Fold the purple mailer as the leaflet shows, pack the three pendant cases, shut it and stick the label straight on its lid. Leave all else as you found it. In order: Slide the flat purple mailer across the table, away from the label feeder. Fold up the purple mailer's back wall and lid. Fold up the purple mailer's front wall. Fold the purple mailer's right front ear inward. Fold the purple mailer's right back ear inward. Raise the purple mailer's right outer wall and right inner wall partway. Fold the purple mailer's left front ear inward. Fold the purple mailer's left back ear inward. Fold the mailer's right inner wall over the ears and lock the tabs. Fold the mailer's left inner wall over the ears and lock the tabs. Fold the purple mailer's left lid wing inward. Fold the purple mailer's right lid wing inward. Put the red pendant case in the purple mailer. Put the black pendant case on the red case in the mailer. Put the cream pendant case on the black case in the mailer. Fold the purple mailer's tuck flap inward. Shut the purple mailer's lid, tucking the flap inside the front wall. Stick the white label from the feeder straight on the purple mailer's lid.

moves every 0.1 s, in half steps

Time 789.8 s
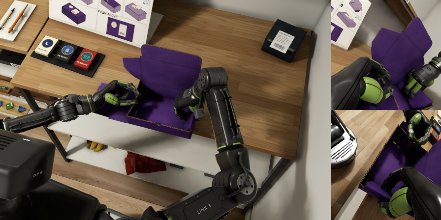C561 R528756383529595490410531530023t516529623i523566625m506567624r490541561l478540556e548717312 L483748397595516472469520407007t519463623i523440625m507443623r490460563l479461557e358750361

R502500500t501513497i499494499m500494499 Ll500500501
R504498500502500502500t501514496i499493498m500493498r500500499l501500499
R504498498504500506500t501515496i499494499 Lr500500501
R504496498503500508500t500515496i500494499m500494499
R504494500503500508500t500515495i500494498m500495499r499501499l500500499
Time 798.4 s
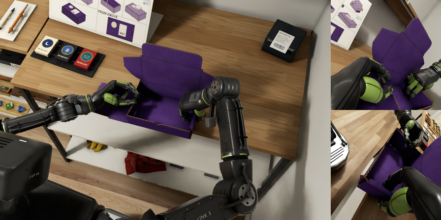C561 R529759383515599500406514531013t516529624i524557625m506558626r490542556l478538559e549721307 L482748397595516472469520407007t519461623i523439625m507440624r490460565l478461559e358750361

Ri500495500m500495500
Ri500495500m500495500
Rt500503499i500498499m500498499
Rt501516496i499494497m500494496r500499509l501501499
R512530495t503531489i497489494m499489493r500499503l501501497
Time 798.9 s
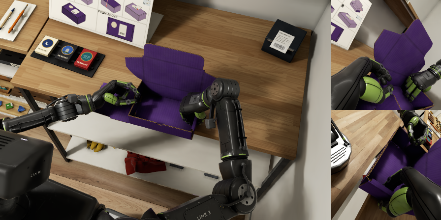C561 R529763382515599497406515530006t515529624i523550624m506551623r490542563l479540558e549722307 L482748397595516472469520407007t519462623i523439625m507441624r490460565l478461559e358750361

R508512499t504537484i496486493m499487492r500500497
R506514498r500500497l501500498
R506520498r500500498l501500498
R506524498r500500497l501500498
R506530498r500500497l500500498
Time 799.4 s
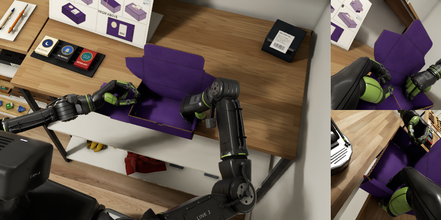C561 R529763382515599496406515530003t514530624i519548623m504549622r490544561l479540556e549722308 L482748397595516473469520407007t519461623i523439625m507440624r490460565l478461559e358750361

R506532498i501488494r500500497l500500498
R506534498
R508536499r500500498l500501498
R508536497
R508536497
R508538497r500500498l500501498
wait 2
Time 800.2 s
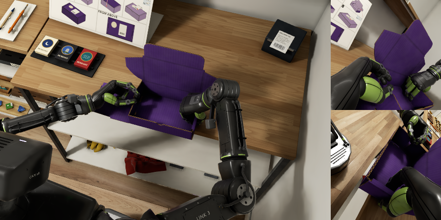C561 R529763382514599497406514531003t515529624i520547622m504548621r490545559l478542553e549722308 L482748397595516473470520407007t519461622i523439625m507440625r490460565l478461559e358750361

R510530497t502520494i500494498m500495498r500499500
R512524495498502502500t500501500i500500501m500500501r500500501l500499501
R517516493t500498500i500502500m500502500
R519510493t500500499i500501500m500501500
R517502493t500499499i500503500m500502499
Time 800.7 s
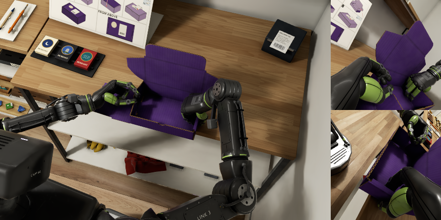C561 R531763382514599496406514531007t514526624i520548622m504549622r490545560l478542553e549722307 L482749397595516472469520407007t519461623i523439625m507440625r490460565l478461559e358750361

R514492495
R508470497500502500500t501495500i500515502m500514502r500497502l501499502
R502446498i502519502m501515503r500498503l501498503
R500432498502502502500i503517503m501514503r500496506l500499503
R498426498502502504500t500498501i503510502m502509502l500499503
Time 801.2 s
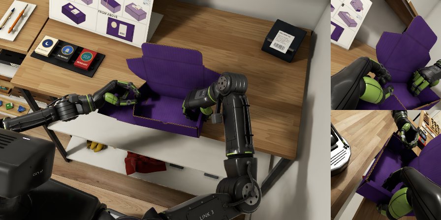C561 R532752381513599496406514532031t515521624i522568625m505566624r490542565l478540557e551719307 L482749397595517472469520407010t518463623i523439625m507439625r490460565l478461559e358750361

R500424498502500506500l500499503 Lm499500500
R496430500502500506500t500498500i501504500m501506500l500500502 L500506498t497506501r500500499l500500499
R481456509506502506500t500501500m500504500l501500501 L500490496496500504500m499500500r499500500
R465482516510502507500t500499500i500504500m500505500 L502470494494500504500t497509501i500496500m499496500r500500501l501500500
R459496519512502507500i500503500 L504456494494502502500t498508501i500494500m500494500l501500501
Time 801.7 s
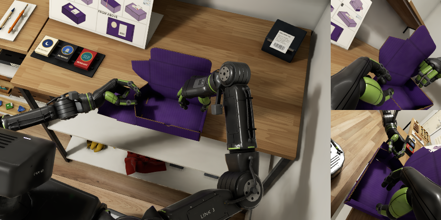C561 R527740384507600501406506534039t515519625i524573625m506573625r490540566l479540559e551715309 L483745397594518472469516406019t516470624i523437625m506437625r490460565l479461559e358748363

R461498519512502505500t500497500i500504500m500504500 L498452494496500502500
R465504518510502505500 L482464495507496511500l500500501
R469514512508502505500 L468478498519494519500t500504500i500497500m500497500e469470514
R479532507506502502500 L462482499525492522500e465466514
R490548503 L460484497527492522500
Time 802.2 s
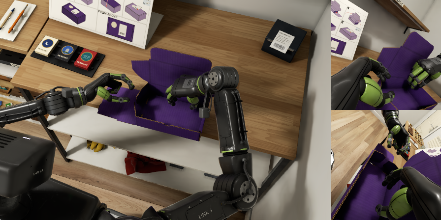C561 R520745388504600508407501536045t515517625i524577625m506577625r490540566l479540559e549719309 L476739397592534480471524407030t515476624i524431625m507431625r490460566l479461560e352741367

R498556500 L462486497527492522500
R500558498 L462484497527492522500t500503500i500497500m500497500
R500560498e497518490 L462484495527492522500
R500558498 L464486496527492522500
R500542498 L468490494527492522500
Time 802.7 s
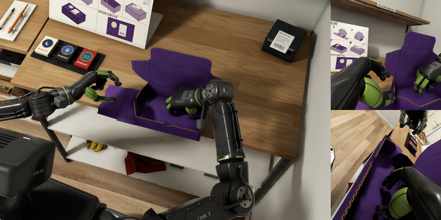C561 R520761388504600508407501536045t515517625i524577625m506577625r490540566l479540559e548725307 L466736397583556499472540413036t515478624i524428625m507428625r490460566l479461560e343734368

R498526500 L473496490527492522500
R500518500 L477502488526490524500
R502524498 L483506485526490524500e502496506
R502524498 L487508485527492522500
Ri500502501 L487508487525492522500
